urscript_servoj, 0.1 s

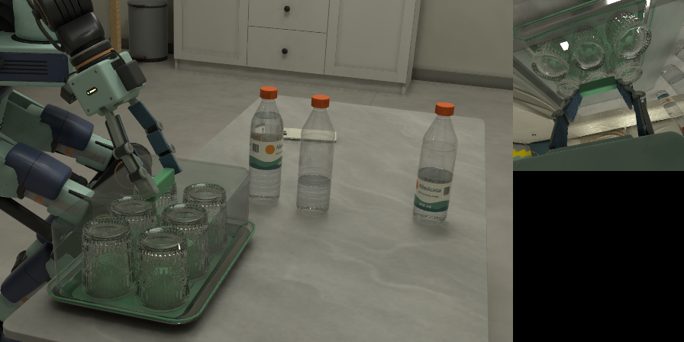R joints 107 47 43 108 -12 18 -49, 297 -497 612, 48 -16 -86, 32 95 1, 79. Torso joints 84. Base. Camera 384 -1471 1005, 6 93 -37, 100 -5 4
servoj([1.8691, 0.8147, 0.7559, 1.8873, -0.2036, 0.3172, -0.8624])
rq_move(109)
set_torso([0.084])
set_base([0.000, 0.000, 0.0000])

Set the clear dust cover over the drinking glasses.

servoj([1.8588, 0.8310, 0.7419, 1.8828, -0.2103, 0.3046, -0.8636])
rq_move(134)
